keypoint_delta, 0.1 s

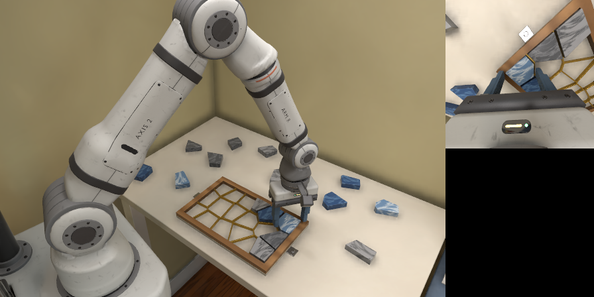R 159 690 660, 0 100 0, -98 0 -22, 68. Camera 729, -1 57 82, 100 3 0

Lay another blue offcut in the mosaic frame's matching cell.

R503490511499499501499499500
